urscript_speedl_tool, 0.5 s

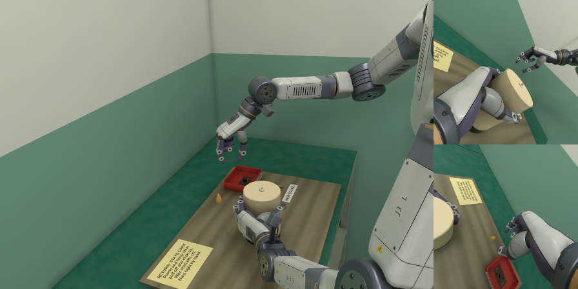R 12 516 991, 0 100 0, -98 0 -21, 22, tips 15 21 125, 15 72 125, 6 43 74, -10 40 66, -22 39 59. L 85 581 840, 42 0 91, 91 1 -42, 95, tips 14 10 123, 21 -101 125, 4 -99 126, -13 -99 122, -28 -100 105. Base. Camera 696, -3 43 90, 100 6 0

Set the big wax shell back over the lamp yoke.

speedl(in_tool([-0.037, 0.074, 0.176, 0.00, 0.00, -0.24]), a=5) # right
rq_move(198) # right
set_thumb([0.000, 0.000, 0.000]) # right
set_index([0.000, 0.000, 0.000]) # right
set_middle([0.000, 0.000, 0.000]) # right
set_ring([0.000, 0.000, 0.000]) # right
set_little([0.000, 0.000, 0.000]) # right
speedl(in_tool([0.000, 0.000, 0.000, 0.00, 0.00, 0.00]), a=5) # left
rq_move(40) # left
set_thumb([0.003, 0.001, 0.000]) # left
set_index([-0.002, -0.002, 0.000]) # left
set_middle([0.000, 0.000, 0.000]) # left
set_ring([0.001, 0.003, 0.002]) # left
set_little([0.001, 0.002, 0.001]) # left
set_base([0.000, 0.000, 0.000])
